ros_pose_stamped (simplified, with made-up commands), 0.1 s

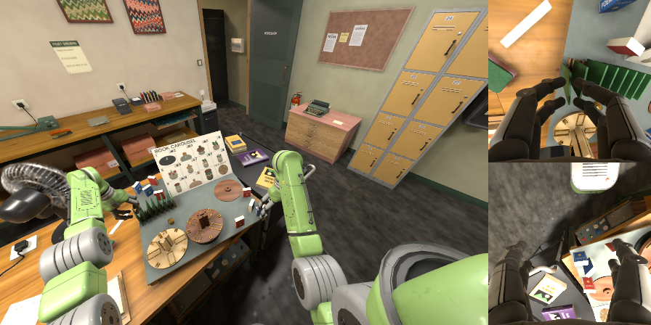R 468 -247 210, 0 0 -100, 0 100 0, 126, tips 18 -74 147, 18 74 147, -18 74 147, -18 -74 147. L 657 382 138, 10 -18 -98, 48 -85 21, 11, tips 18 14 146, 18 -14 147, -18 -14 146, -18 14 147. Base. Head -14 40. Camera 117 -19 797, 74 -18 -64, -24 -97 0
right_pose: {position: {x: 0.4685, y: -0.2466, z: 0.2101}, orientation: {x: 0.000, y: -1.000, z: 0.000, w: 0.001}}
right_gripper: {position: 0.1261}
right_thumb: {thumb_x: 0.0184, thumb_y: -0.0738, thumb_z: 0.1467}
right_index: {index_x: 0.0184, index_y: 0.0736, index_z: 0.1467}
right_middle: {middle_x: -0.0184, middle_y: 0.0736, middle_z: 0.1467}
right_ring: {ring_x: -0.0184, ring_y: -0.0736, ring_z: 0.1467}
left_pose: {position: {x: 0.6568, y: 0.3817, z: 0.1383}, orientation: {x: 0.962, y: 0.253, z: 0.024, w: 0.101}}
left_gripper: {position: 0.0115}
left_thumb: {thumb_x: 0.0179, thumb_y: 0.0139, thumb_z: 0.1465}
left_index: {index_x: 0.0184, index_y: -0.0136, index_z: 0.1466}
left_middle: {middle_x: -0.0184, middle_y: -0.0140, middle_z: 0.1464}
left_ring: {ring_x: -0.0184, ring_y: 0.0139, ring_z: 0.1467}
base: {forward: 0.0000, left: 0.0000, turn_left: 0.000}
head: {pan: -0.238, tilt: 0.698}

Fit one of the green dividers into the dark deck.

right_pose: {position: {x: 0.4685, y: -0.2467, z: 0.2101}, orientation: {x: 0.000, y: -1.000, z: 0.000, w: 0.000}}
left_pose: {position: {x: 0.6561, y: 0.3811, z: 0.1301}, orientation: {x: 0.962, y: 0.253, z: 0.025, w: 0.100}}
left_gripper: {position: 0.0119}
left_thumb: {thumb_x: 0.0180, thumb_y: 0.0140, thumb_z: 0.1465}
left_index: {index_x: 0.0184, index_y: -0.0143, index_z: 0.1465}
left_middle: {middle_x: -0.0184, middle_y: -0.0146, middle_z: 0.1468}
left_ring: {ring_x: -0.0184, ring_y: 0.0146, ring_z: 0.1469}
